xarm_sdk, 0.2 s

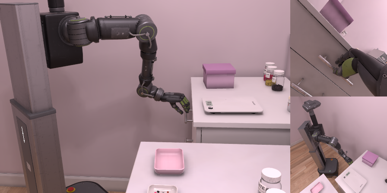R 499 -283 66, 33 -33 -88, 63 -63 47, 14, tips 16 35 114, 25 65 113, 6 65 114, -11 65 112, -28 66 99. Camera -473 -1260 605, 57 75 -32, 79 -61 -3
arm.set_servo_cartesian([499.0, -283.0, 66.5, 152.2, 0.3, 44.9])
arm.set_gripper_position(140)
arm.move_thumb(16.2, 35.1, 113.6)
arm.move_index(24.9, 65.3, 113.2)
arm.move_middle(6.4, 64.8, 114.5)
arm.move_ring(-11.3, 64.6, 111.7)
arm.move_little(-28.1, 65.8, 99.4)

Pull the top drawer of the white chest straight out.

arm.set_servo_cartesian([502.2, -285.1, 46.6, 152.2, 0.2, 44.9])
arm.set_gripper_position(31)
arm.move_thumb(16.2, 38.1, 113.6)
arm.move_index(24.9, 63.3, 113.2)
arm.move_middle(6.4, 61.8, 114.5)
arm.move_ring(-11.3, 62.5, 111.7)
arm.move_little(-28.0, 64.2, 99.3)
